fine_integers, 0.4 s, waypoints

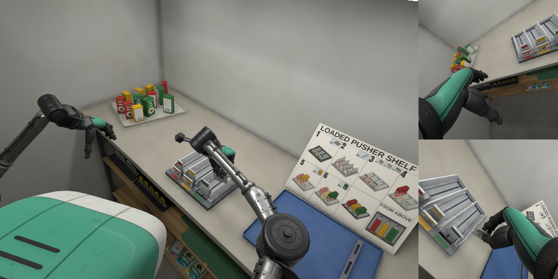R 632 -15 159, -2 -17 -99, 100 -9 -1, 0, tips 16 37 124, 24 53 126, 7 52 125, -10 43 56, -22 42 51. L 481 377 227, 0 0 -100, -100 0 0, 96, tips 15 12 123, 21 -106 124, 4 -106 125, -13 -107 122, -28 -104 102. Base. Camera 26 -213 772, 74 30 -60, 42 -91 6
63211,-1535,15924,22308,20402,-1998,33,1553,3723,12429,2418,5277,12559,720,5235,12522,-995,4287,5576,-2176,4158,5057,48127,37719,22728,22213,-22209,-23,9600,1508,1204,12307,2108,-10569,12422,401,-10622,12529,-1250,-10690,12154,-2810,-10439,10221,0,0,0

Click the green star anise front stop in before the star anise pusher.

59702,4258,13439,24126,18041,-2537,0,1696,5017,12013,2198,4641,12317,610,4557,12153,-1007,4313,5559,-2137,4159,5054,48127,37716,22742,22211,-22206,-6,9600,1508,1205,12307,2108,-10569,12422,401,-10622,12529,-1250,-10690,12154,-2810,-10439,10221,-13,3,-1
